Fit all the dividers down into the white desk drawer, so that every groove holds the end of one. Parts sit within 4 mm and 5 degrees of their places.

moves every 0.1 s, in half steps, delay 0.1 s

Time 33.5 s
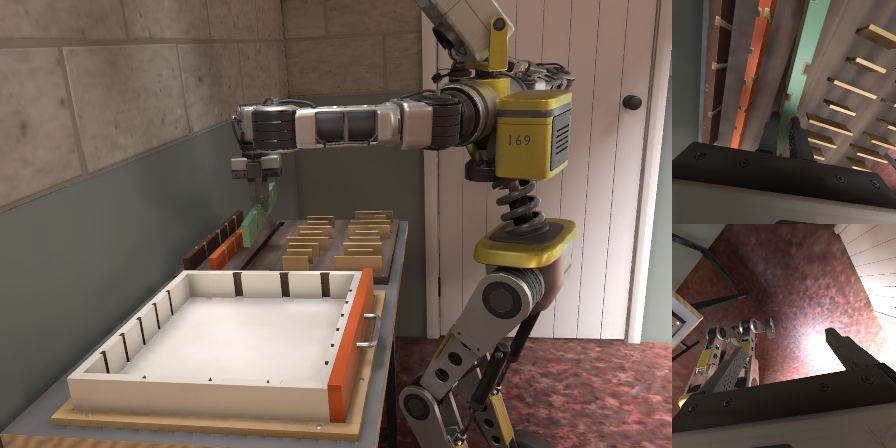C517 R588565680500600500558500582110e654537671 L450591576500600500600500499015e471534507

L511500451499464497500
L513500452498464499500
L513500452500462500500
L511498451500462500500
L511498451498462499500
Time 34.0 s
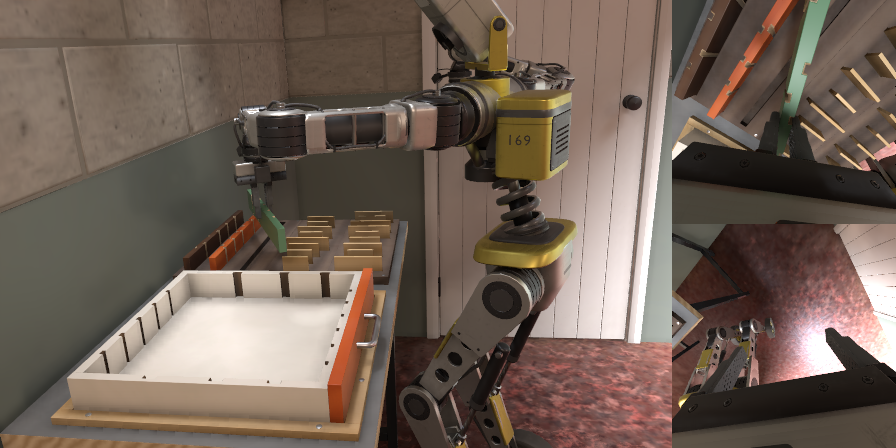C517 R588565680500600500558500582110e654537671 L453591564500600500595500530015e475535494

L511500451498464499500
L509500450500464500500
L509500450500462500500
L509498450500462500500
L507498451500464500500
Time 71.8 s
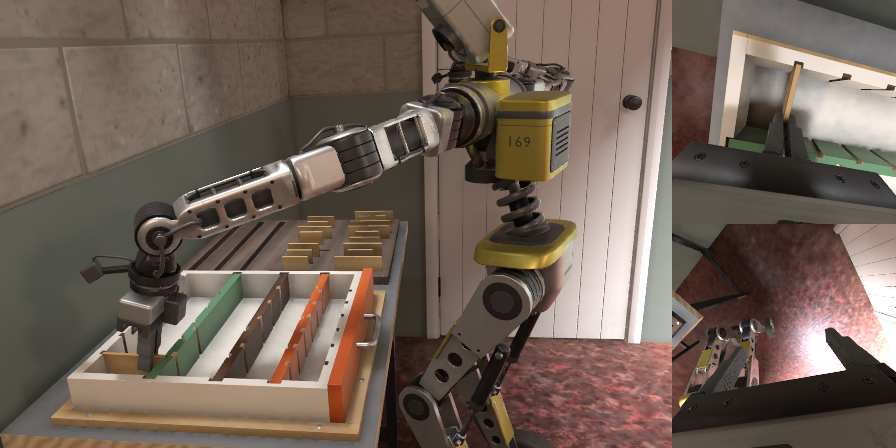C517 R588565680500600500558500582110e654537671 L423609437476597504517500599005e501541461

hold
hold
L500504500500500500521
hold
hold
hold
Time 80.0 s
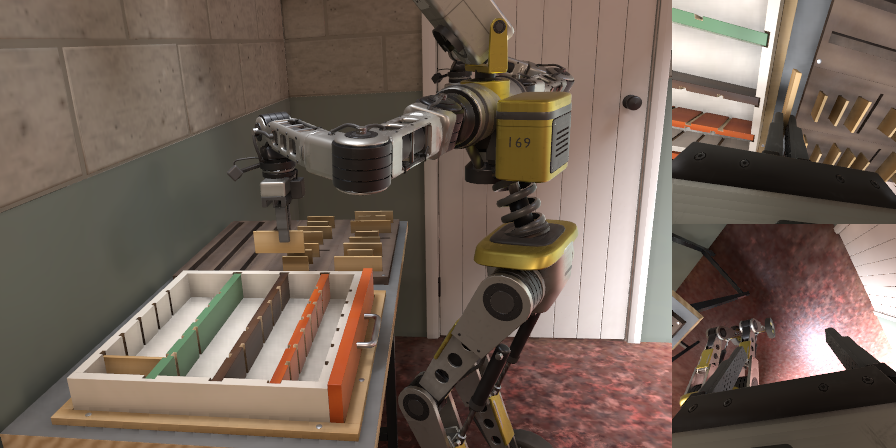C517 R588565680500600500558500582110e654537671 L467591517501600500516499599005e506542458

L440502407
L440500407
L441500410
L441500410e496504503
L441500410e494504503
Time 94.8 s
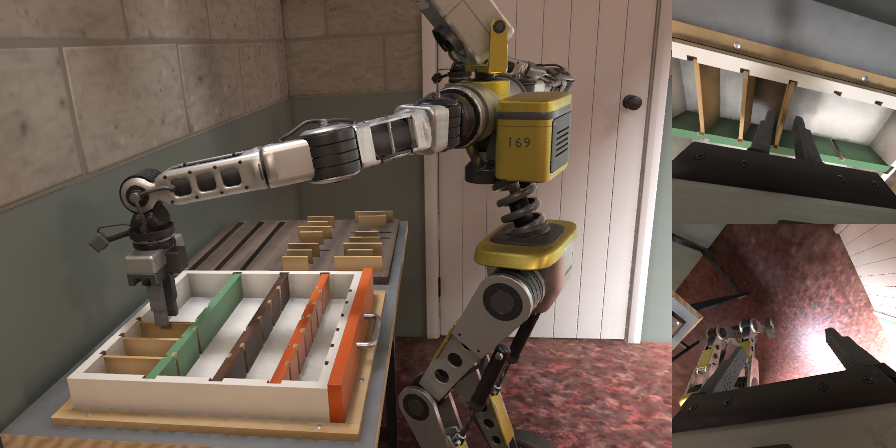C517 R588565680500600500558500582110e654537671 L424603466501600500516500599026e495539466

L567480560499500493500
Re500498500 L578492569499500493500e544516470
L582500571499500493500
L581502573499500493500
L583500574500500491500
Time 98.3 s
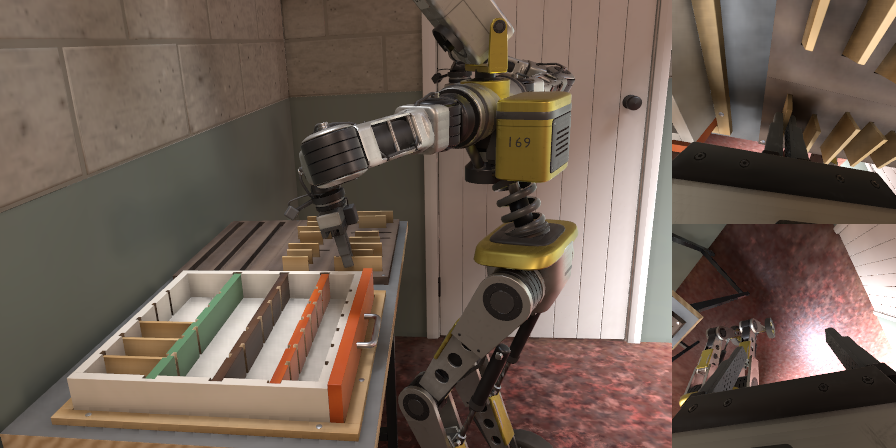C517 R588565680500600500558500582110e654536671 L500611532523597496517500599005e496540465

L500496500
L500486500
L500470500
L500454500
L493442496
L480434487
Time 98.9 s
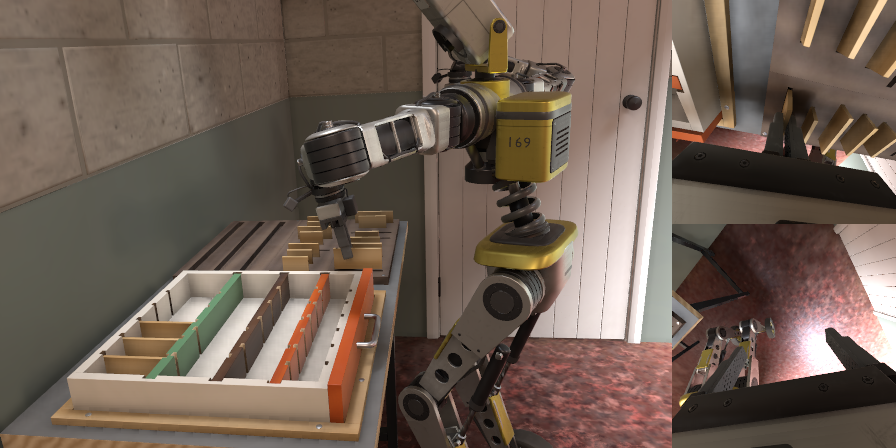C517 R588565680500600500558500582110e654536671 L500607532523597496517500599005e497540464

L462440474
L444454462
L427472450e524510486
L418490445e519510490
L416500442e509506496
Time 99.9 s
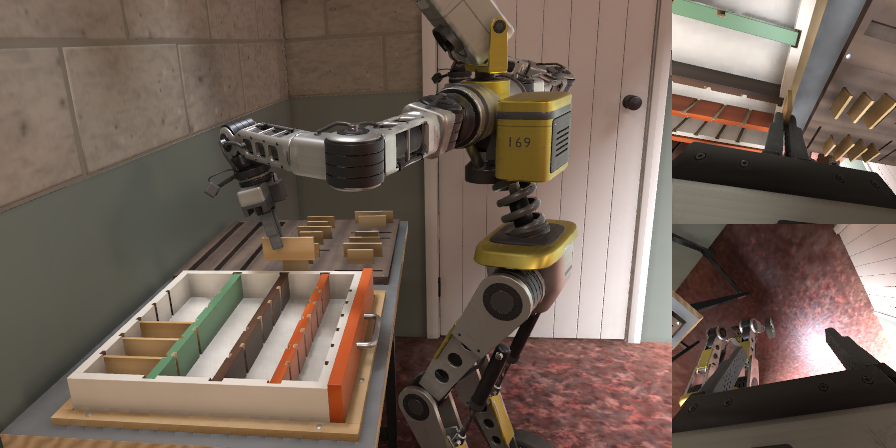C517 R588565680500600500558500582110e654536671 L464591508523597497516499599005e503541460

L411500441
L411500441
L411502441
L411502441
L415504443
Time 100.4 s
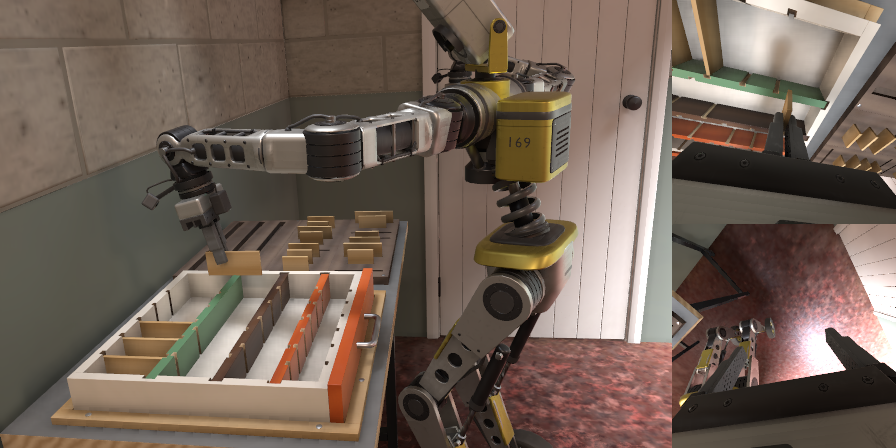C517 R588565680500600500558500582110e654536671 L443591494523597497516499599005e494538466

L420506446
L433508456
L454510472
L474508485
L490506494
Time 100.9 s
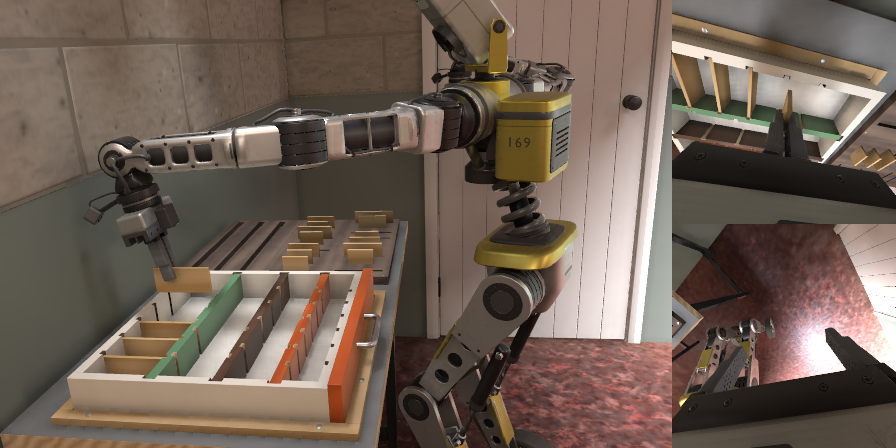C517 R588565680500600500558500582110e654536671 L423592480523597497516499599005e481537481

hold
hold
L500500500
L500506500
L500516500e497496505
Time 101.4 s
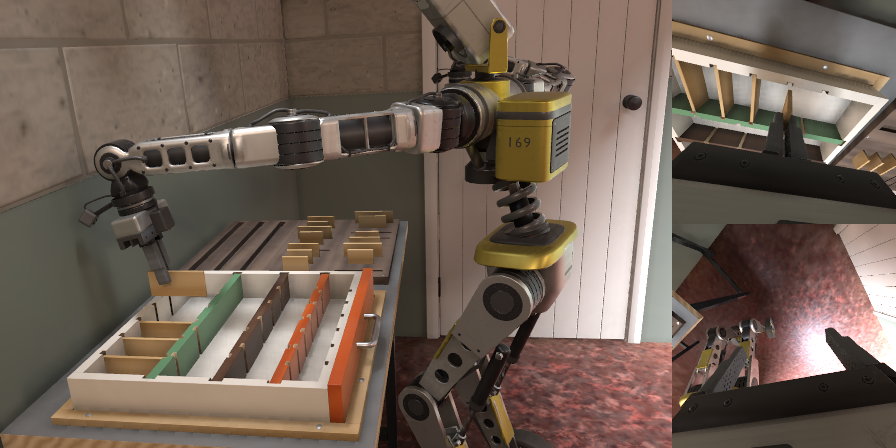C517 R588565680500600500558500582110e654536671 L421593479523597496517500599005e480537483

L500524500e495498504
L497524501e498506503
L500528500
L500536500
L500544500
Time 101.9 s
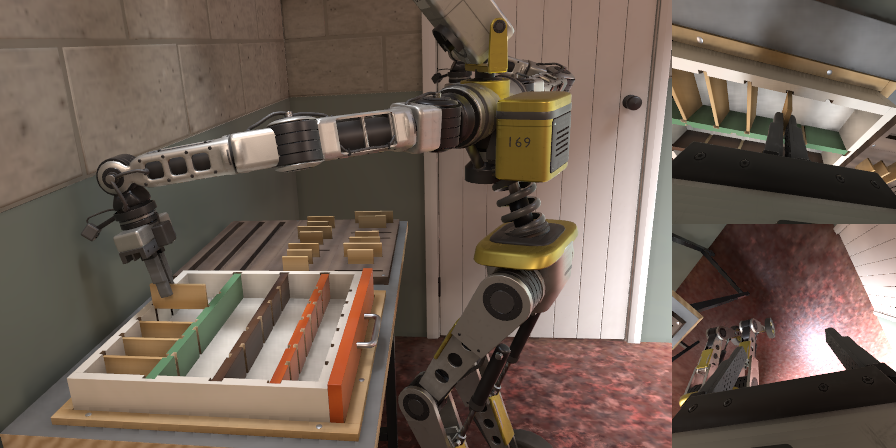C517 R588565680500600500558500582110e654536671 L421600479523597496517500599005e480538484

L500546500
L500538500
L500526500
L499516502
hold
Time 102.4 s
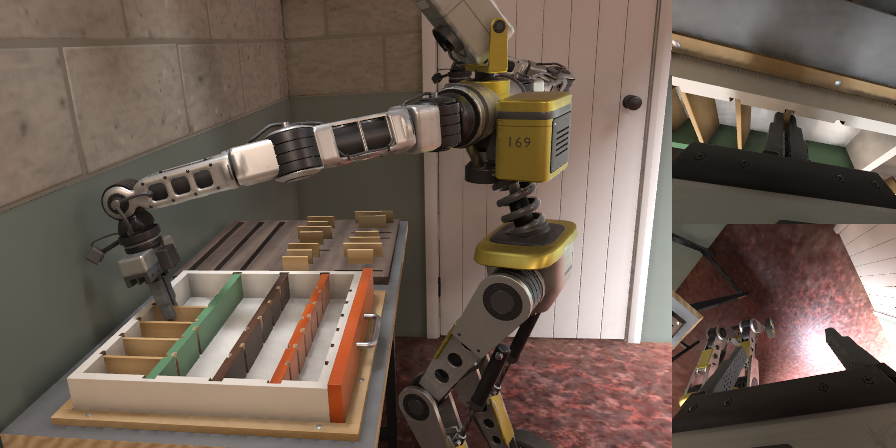C517 R588565680500600500558500582110e654536671 L421610479523597496517500599005e479542486

hold
hold
L500502500500500500521
hold
hold
hold
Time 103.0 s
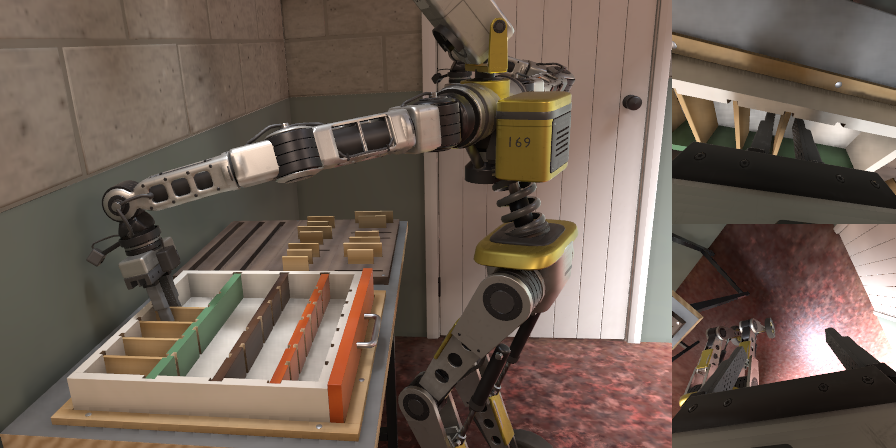C517 R588565680500600500558500582110e654536671 L421610479523597496517500599026e479543486

L500494500
L498488499
L500476500
L500464500
L508456511
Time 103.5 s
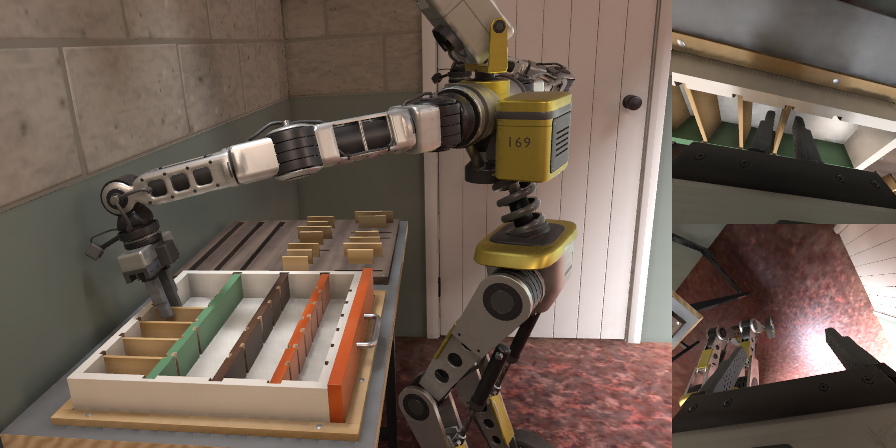C517 R588565680500600500558500582110e654536671 L421608479523597496517500599026e479541485

L523454533501500503500
L541462557
L556480577501500503500
L563494588501500503500
L566498592503500504500
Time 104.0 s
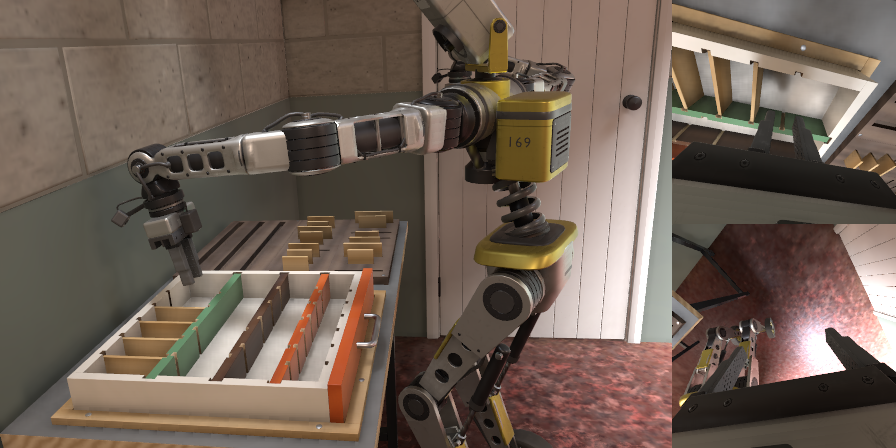C517 R588565680500600500558500582110e654536671 L430598493520598496517500599026e487538474

L566500592503500504500
L566502592501498503500
L565502593501498503500
L565502593503500502500
Re500502500 L566502592503500502500e489492512
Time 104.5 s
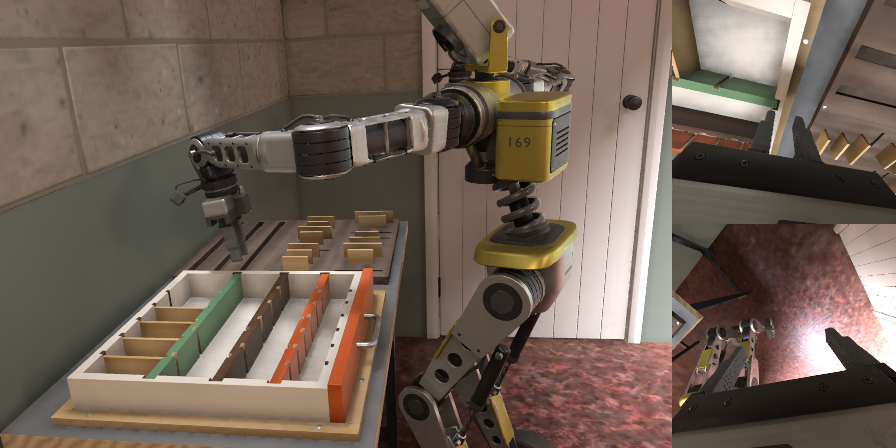C517 R588565680500600500558500582110e654536671 L448597517515599497516501599026e491538469

L566502592501500503500
L565502593501500503500
L566502592502500501500
L566500592503500502500e467490543
L566500592503500504500e462486556
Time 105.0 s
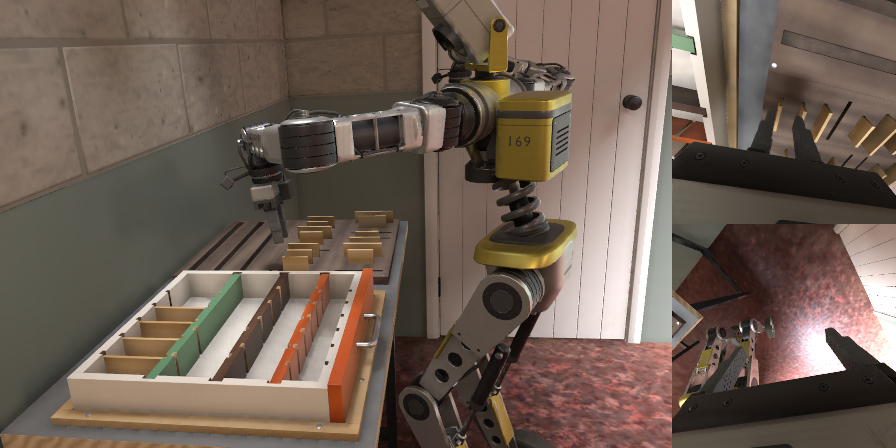C517 R588565680500600500558500582110e654537671 L466598542512599498516500599026e486537475

L564500591e459488566
L564500591501500503500e458492575
L564500591503500504500e461490582
L564500591503500504500e464490592
L564500591501500503500e469488597
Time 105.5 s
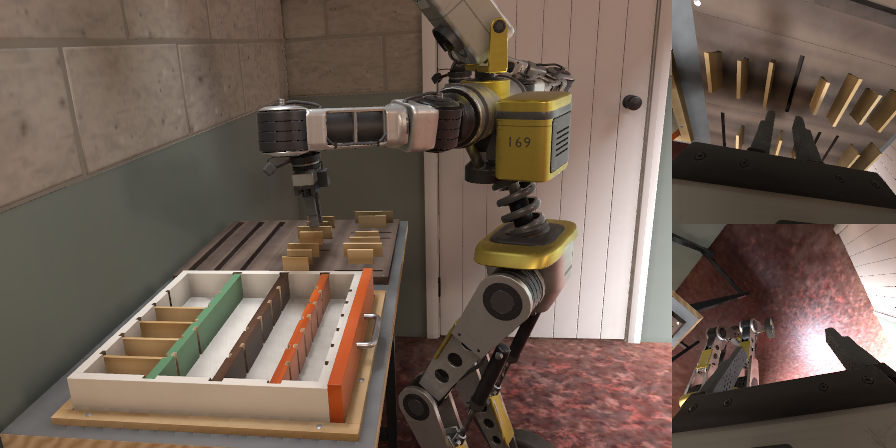C517 R588565680500600500558500582110e654537671 L484598567509600498516500599026e475534494

L564500591501500503500e476490608
L562500590502500505500e486490611
L564500591
L565500589503500504500
L565502589503500504500
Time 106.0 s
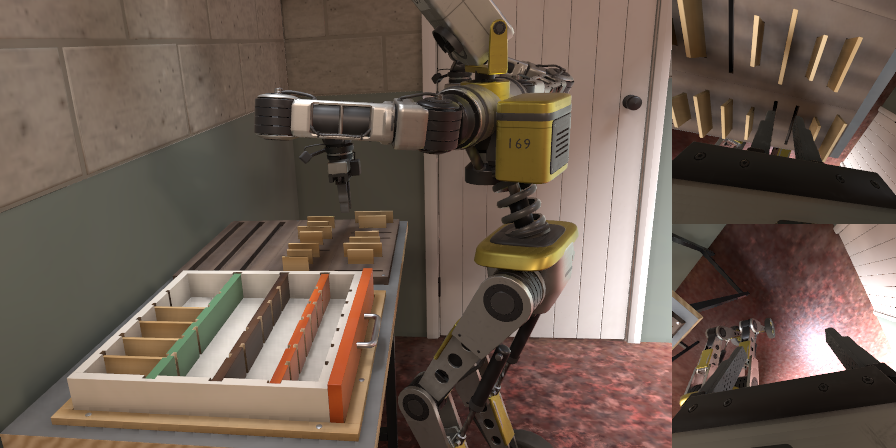C517 R588565680500600500558500582110e654538671 L501598592505600499516500599026e470531524

L561508587503500504500
L557520582501500503500
L545526567501500503500e529508583
L530524544503500504500
L515514522503500504500
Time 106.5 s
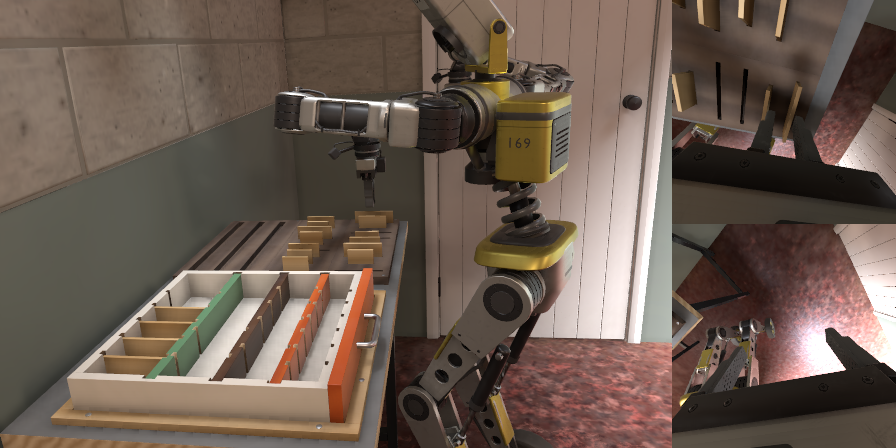C517 R588565680500600500558500582110e654537671 L516602613501600499516501599026e476533553

L505506507
hold
L500500500
hold
L500508500
L500522500
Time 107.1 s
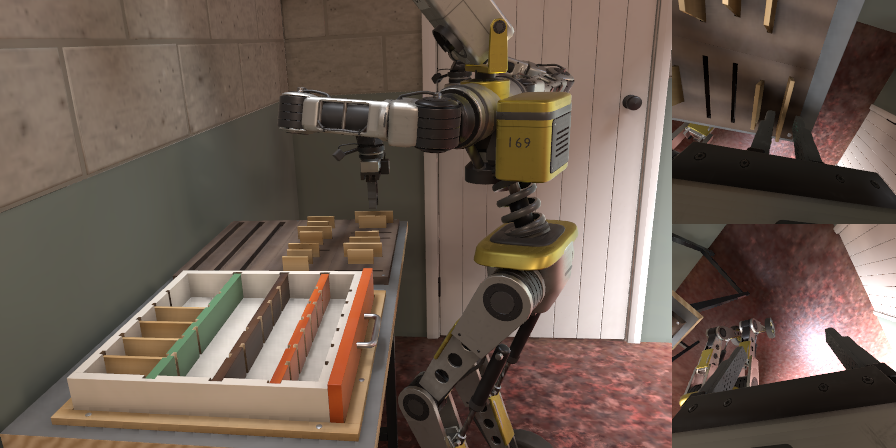C517 R588565680500600500558500582110e654537671 L518603615500600500516500599026e478533556

L498530499
L498532499
L500526500
L500516500
L500508500
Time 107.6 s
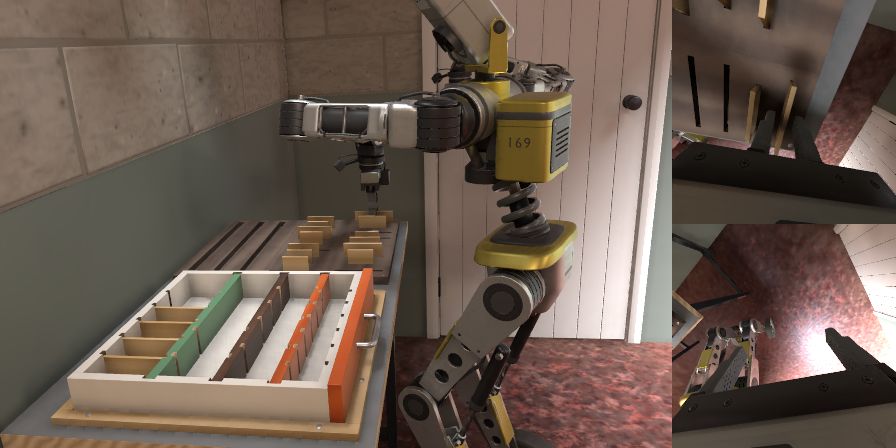C517 R588565680500600500558500582110e654537671 L518610615500600500516500599026e478537557

L500504500
hold
hold
L500500500500500500474
hold
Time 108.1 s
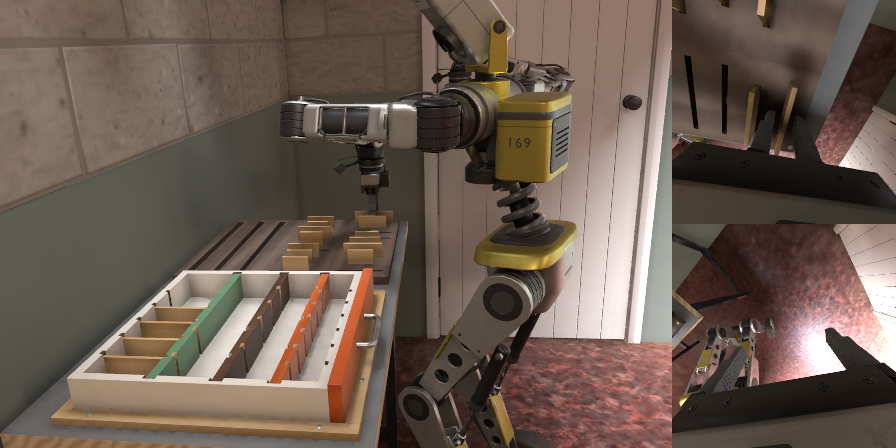C517 R588565680500600500558500582110e654537671 L518611615500600500516500599025e478538557

hold
hold
L500494500
L500484500
L500470500
L500454500
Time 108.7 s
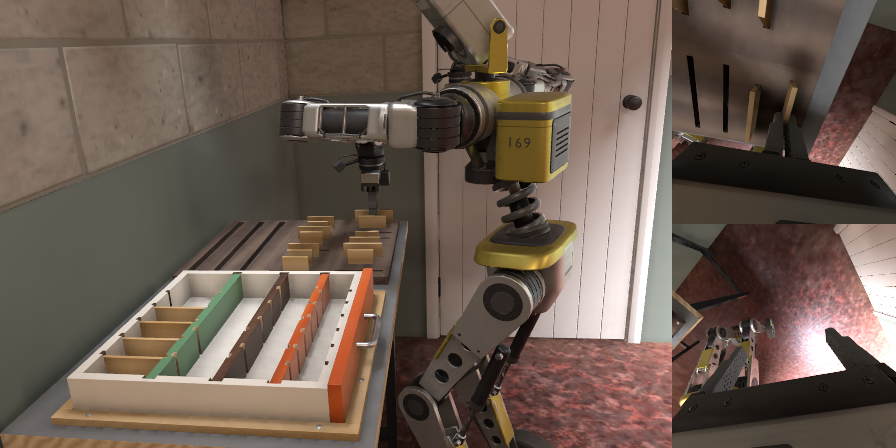C517 R588565680500600500558500582110e654537671 L518610615500600500516500599005e478537557

L493440492
L483430477
L468436455e481458444
L452456434
L442478419
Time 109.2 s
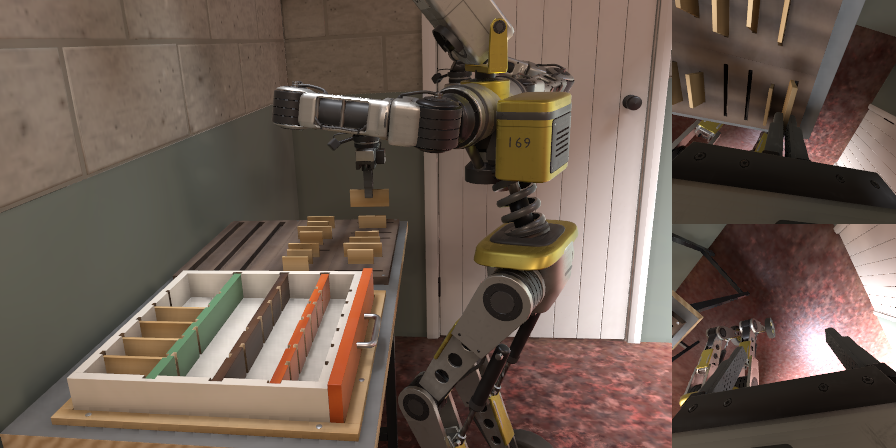C517 R588565680500600500558500582110e654537671 L515596611500600501516499599005e475529549

L437492412
L433498410
L433500410
L435500411e506502387
L435500411
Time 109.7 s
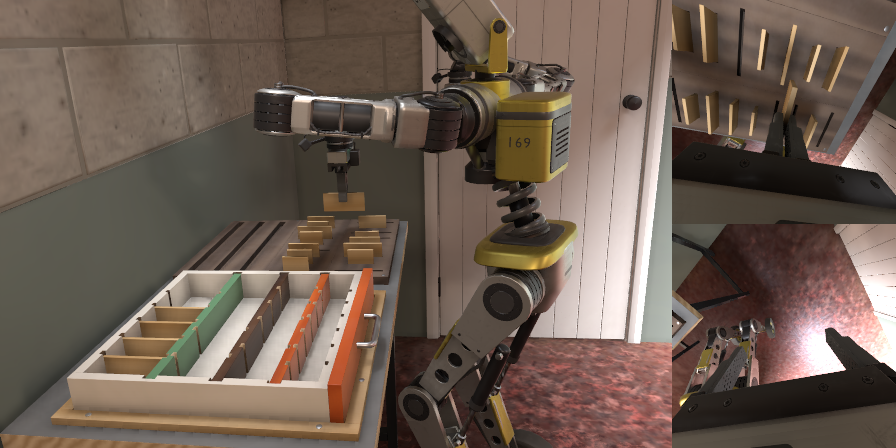C517 R588565680500600500558500582110e654537671 L497591586500600501516499599005e470529519

L435500411
L435500411
L435500411
L433500410
L433500410
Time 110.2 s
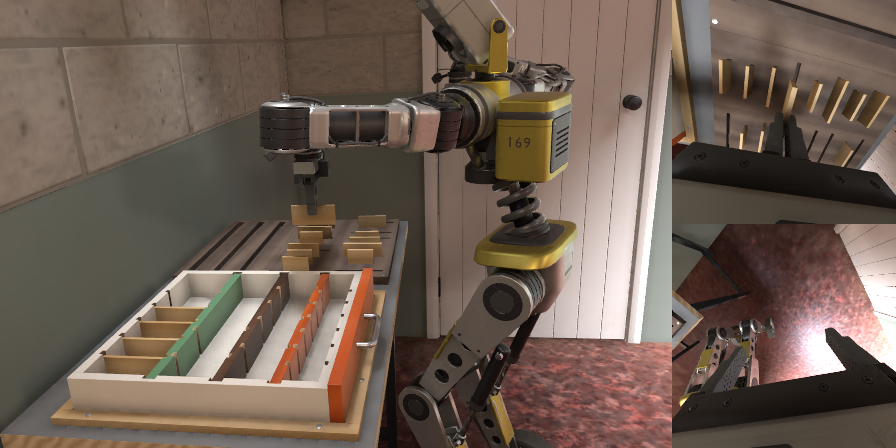C517 R588565680500600500558500582110e654537671 L479591562500600501516499599005e477532489

L435500411
L435500411
L435500411
L435500411
L435500411
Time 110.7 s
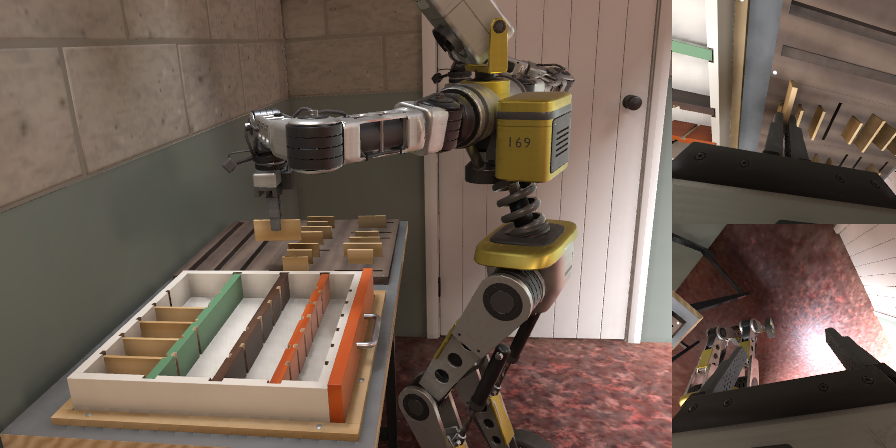C517 R588565680500600500558500582110e654537671 L461591537501600501516499599005e490537471

L433500410
L433500410
L434500413
L434500413
L436502414
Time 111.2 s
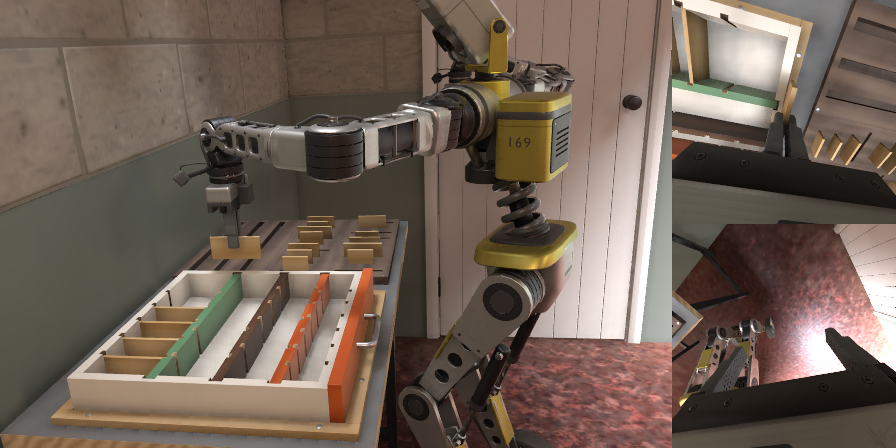C517 R588565680500600500558500582110e654537671 L443591513501600501516499599005e496539465

L438504418
L448506432
L465508455
L481506476
L493504492
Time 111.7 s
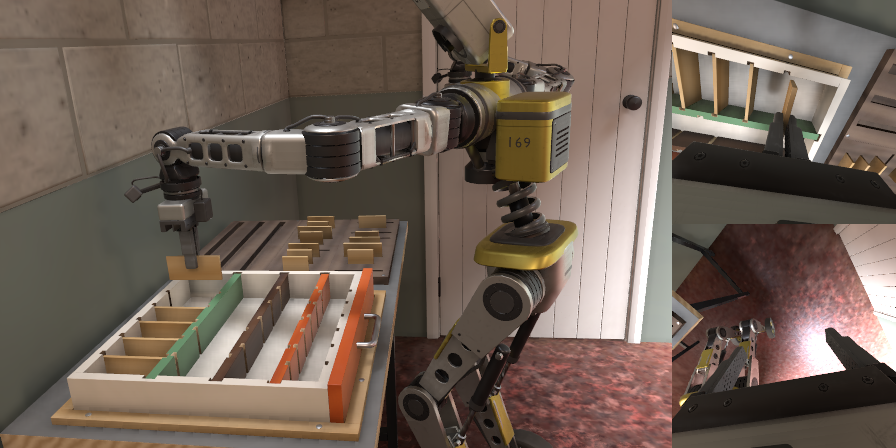C517 R588565680500600500558500582110e654537671 L428592493501600501516499599005e495539466

hold
hold
hold
L499512502
L499522502
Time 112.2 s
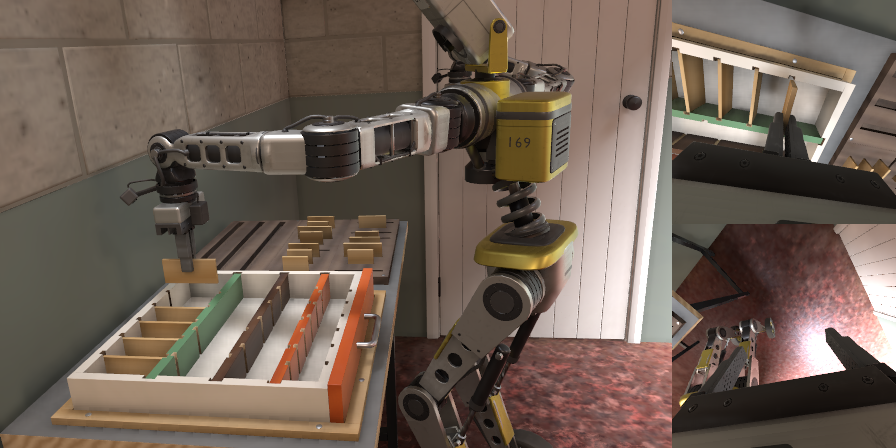C517 R588565680500600500558500582110e654537671 L427593492500600500516500599005e495539466

L499526502
L500526500
L500532500
L500540500
L500546500
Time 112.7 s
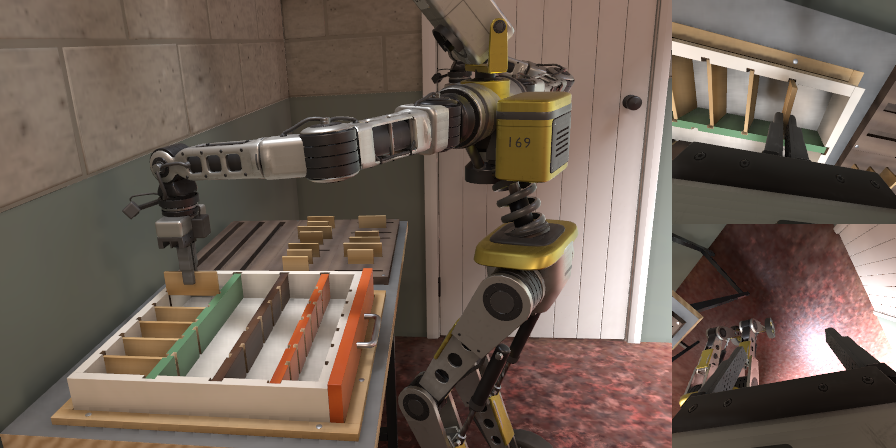C517 R588565680500600500558500582110e654537671 L427599492500600500516500599005e494539466

L500544500
L500532500
L500520500
L500510500
hold
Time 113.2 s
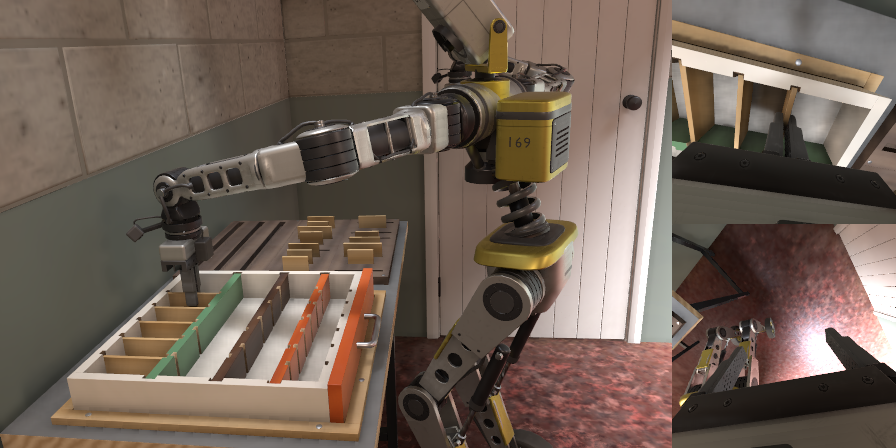C517 R588565680500600500558500582110e654537671 L427610492500600500516500599005e493540467

hold
L500502500500500500521
hold
hold
hold
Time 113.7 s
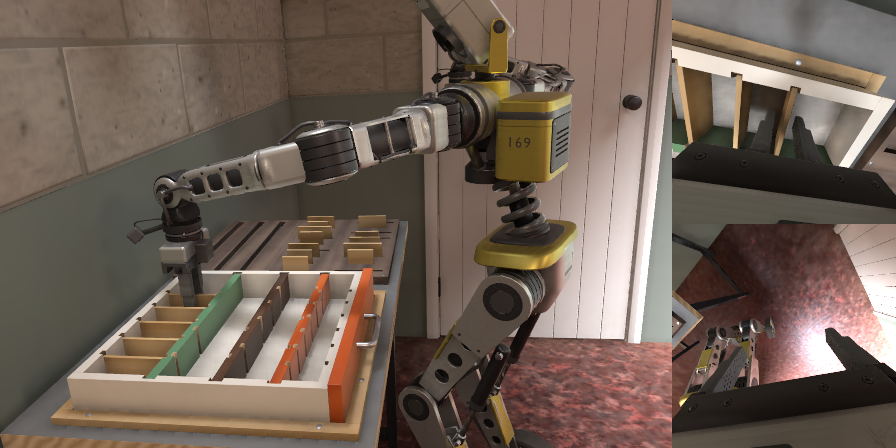C517 R588565680500600500558500582110e654537671 L427611492500600500516500599026e493540468

L500494500
L500486500
L500476500
L500466500
L511456509
L529454523499500497500
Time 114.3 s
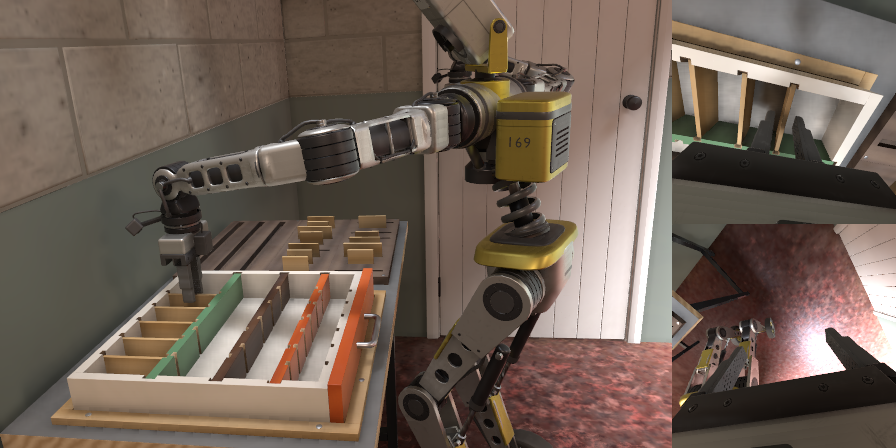C517 R588565680500600500558500582110e654537671 L427606492500600500516500599026e494540467

L549462539498500495500
L568480554498500495500
L580492563500500496500
L583498565501500494500
L583502565499500493500
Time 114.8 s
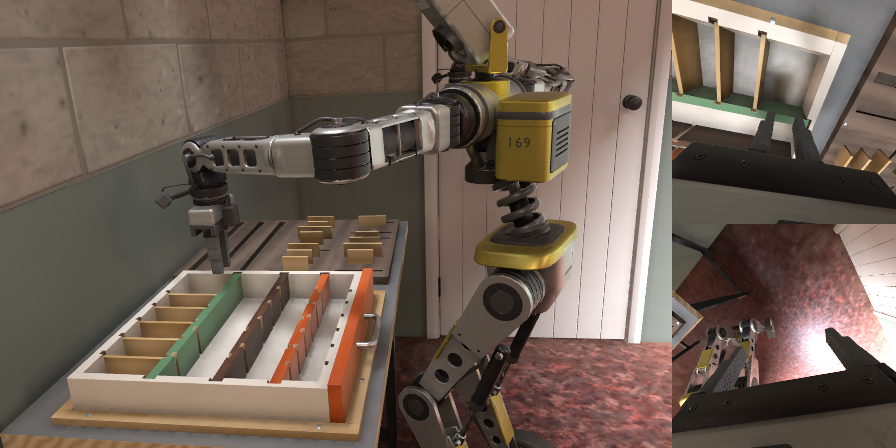C517 R588565680500600500558500582110e654537671 L442597503503600499516500599026e499539463

L583502565
L582500566500500496500
L582500566501500494500
L582502566499500493500
L582500566499500493500
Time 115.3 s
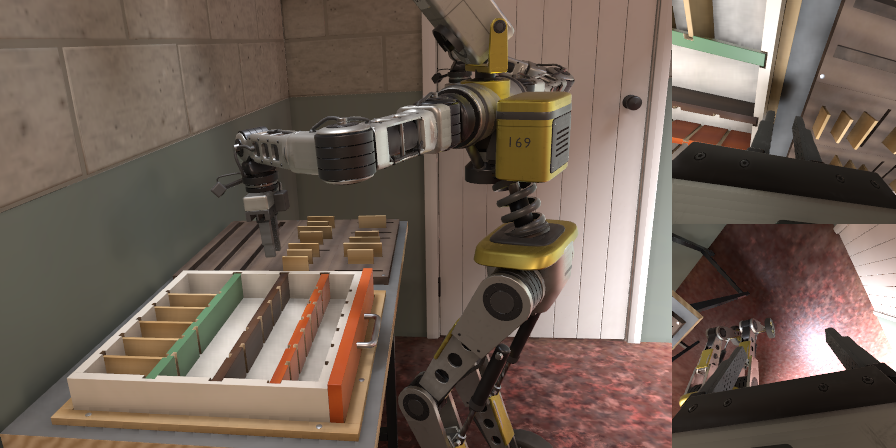C517 R588565680500600500558500582110e654537671 L464597521507600499517500599026e500539462

L582500566
L581500564500500496500
Re500502500 L581502564501500494500e459496537
L580504565501500494500e451496546
L578510562498500495500e446500555
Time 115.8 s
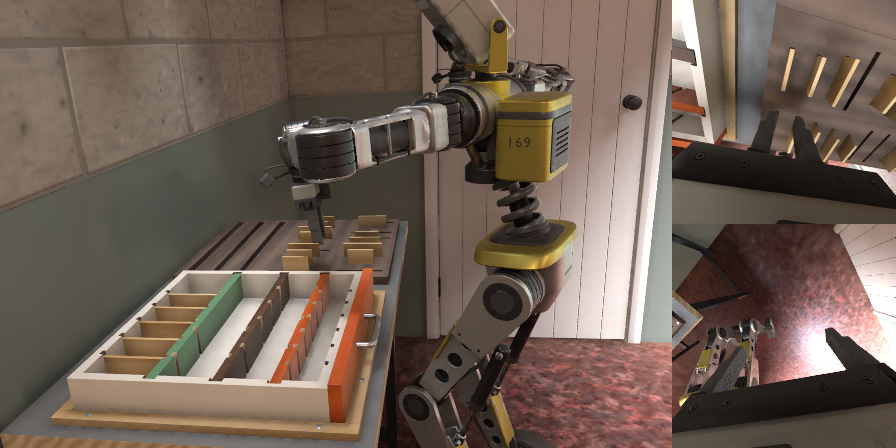C517 R588565680500600500558500582110e654537671 L487598539512599498517500599026e492539469

L572522556498498495500e448504560
L557524546501498494500
L538520530501500494500
L521514516
hold
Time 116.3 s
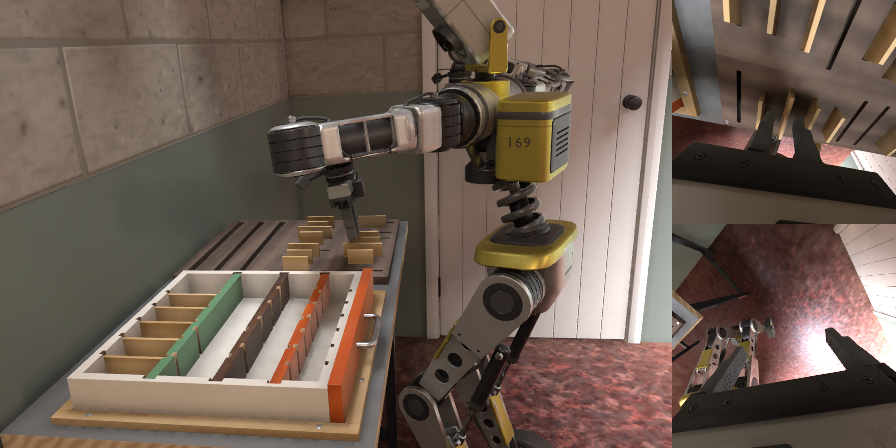C517 R588565680500600500558500582110e654538672 L504602552517599497516500599026e480540484

hold
hold
hold
L500514500
L501528498
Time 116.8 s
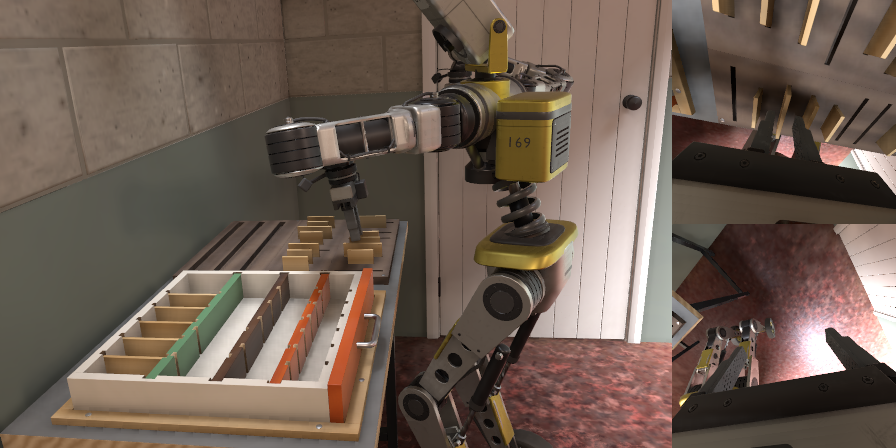C517 R588565680500600500558500582110e654538672 L505603553517598497516500599026e479540485

L498534499
L498530499
L500522500
L502512501
hold
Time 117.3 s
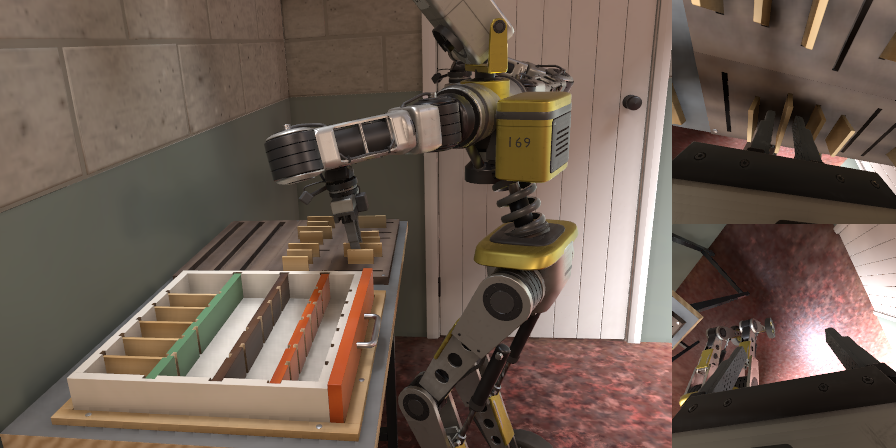C517 R588565680500600500558500582110e654538672 L505611553517598497516500599026e479543485

hold
L500500500500500500474
hold
hold
hold
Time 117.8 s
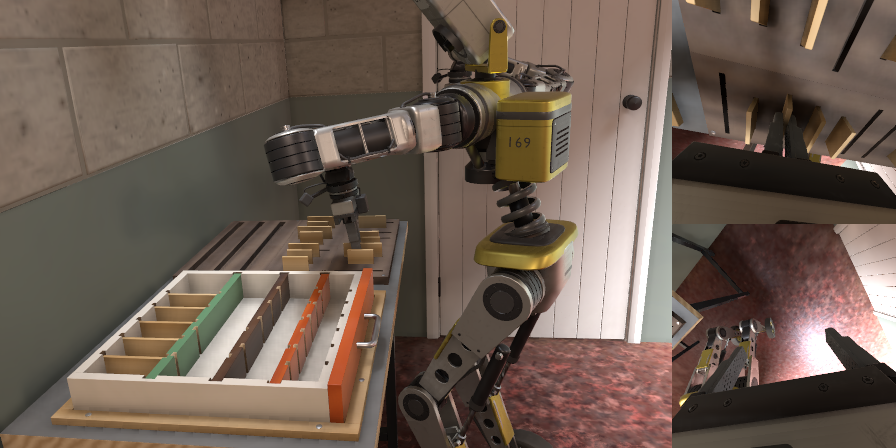C517 R588565680500600500558500582110e654538672 L505611553517598497516500599005e479543485

L500498500
L500490500
L500480500
L500462500
L497446496
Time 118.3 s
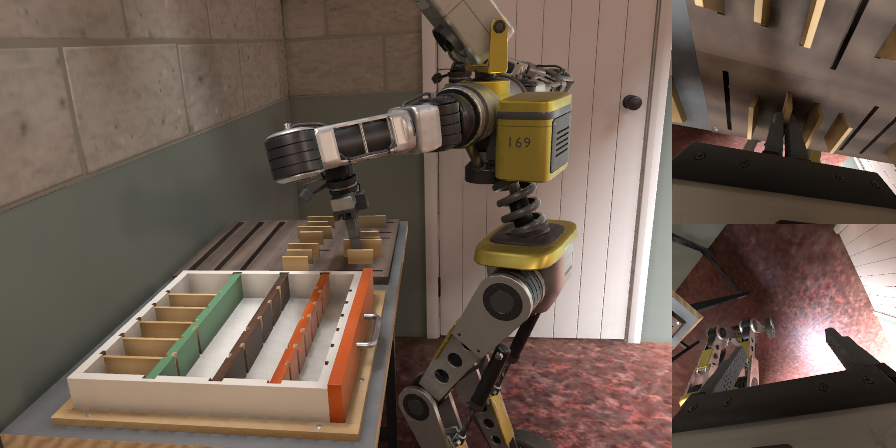C517 R588565680500600500558500582110e654538672 L505608553517598497516500599005e479543485

L491436483
L482434467
L469446444
L460464425498500499500
L454484410
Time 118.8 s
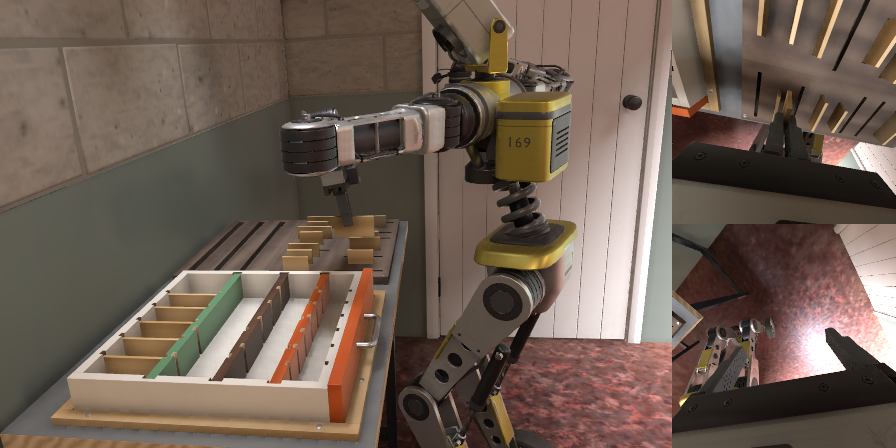C517 R588565680500600500558500582110e654538672 L499592543517598498516499599005e486538475

L451496406
L450500406
L449502407e575510455
Re501494498 L449502407e564516463
L450500406
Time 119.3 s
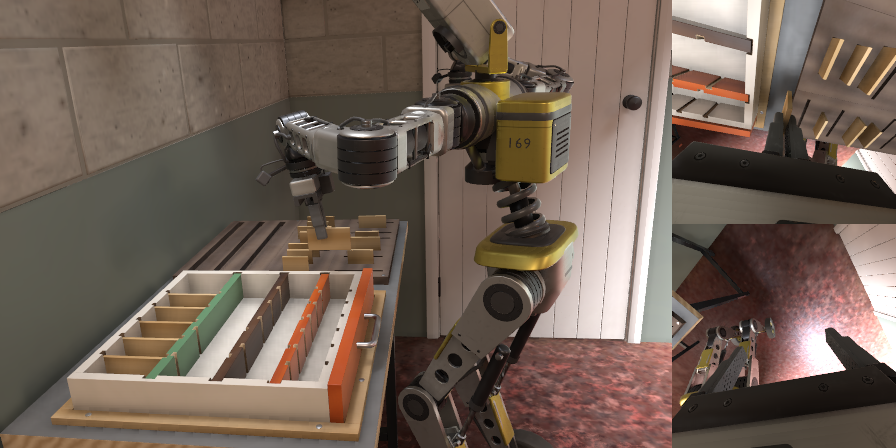C517 R588565680500600500558500582110e654538672 L486591518518598498516500599005e508540457

L450500406
L450502406
L447500406
L447500406
L449500407e508504498
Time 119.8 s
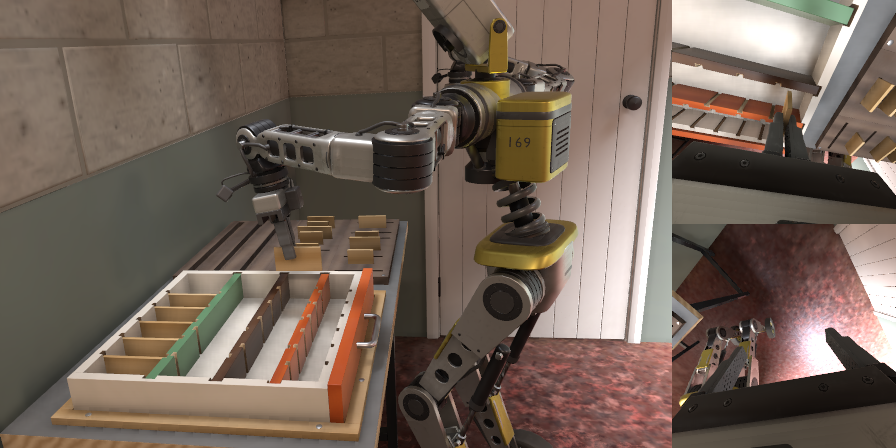C517 R588565680500600500558500582110e654537671 L472591492518598498516499599005e520541451

L449500407e503506499
L447500406e492500502
L447502406e483498506
L449502407
L448500409
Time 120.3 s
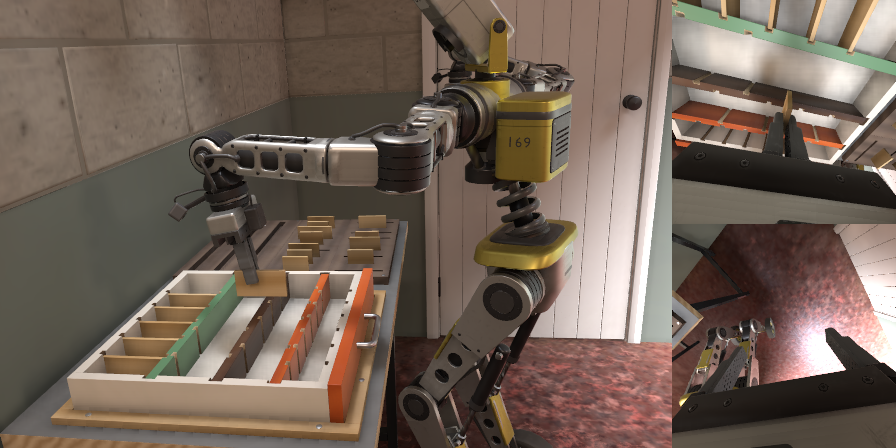C517 R588565680500600500558500582110e654537671 L458591467518598498516499599005e519541452

L446500408
L446500408
L449502414
L452506423
L463508443
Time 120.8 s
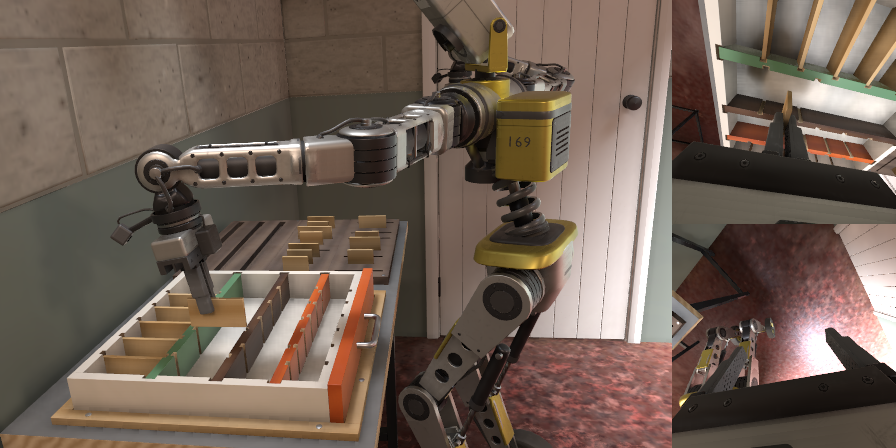C517 R588565680500600500558500582110e654537671 L445591442518598498516499599005e508539457

L477508464
L486506483
hold
L497500501
hold
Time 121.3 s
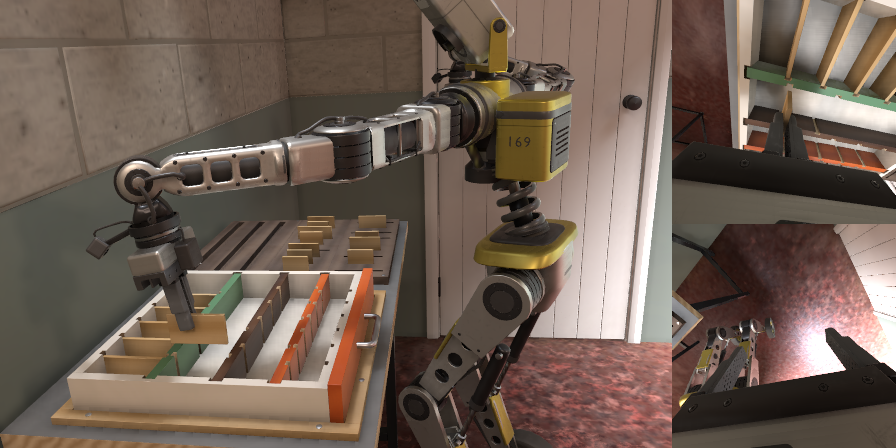C517 R588565680500600500558500582110e654537671 L441593435517598497516500599005e499539463

L500500500
L500510500
L500522500
L499526502
L499526502
L500532500
